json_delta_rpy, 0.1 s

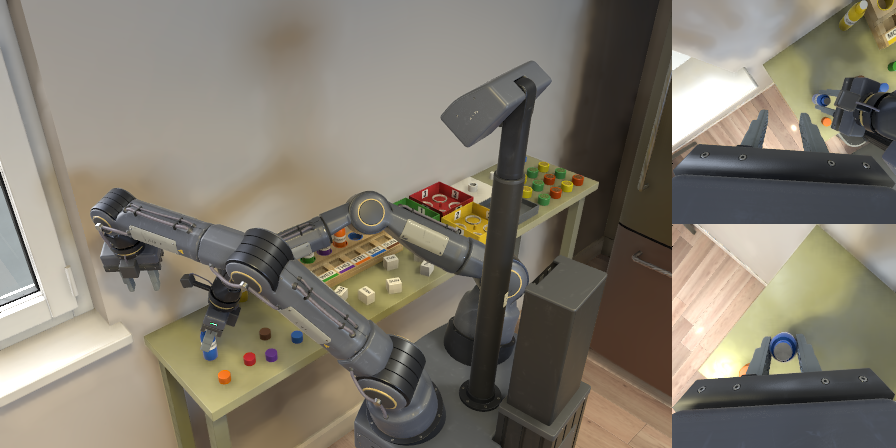R 516 299 58, 30 23 -93, 61 -79 0, 32. L 579 392 241, 18 -19 -96, -72 -70 0, 42. Camera -459 908 1053, 58 -62 -53, -74 -67 -2

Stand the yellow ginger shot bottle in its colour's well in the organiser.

{"right": {"position": {"x": 1.2, "y": -16.2, "z": 9.1}, "grip": 0.26}, "left": {"position": {"x": 3.7, "y": -18.6, "z": -6.6}, "rotation": {"roll": -0.1, "pitch": 0.1, "yaw": 1.8}, "grip": 0.44}}
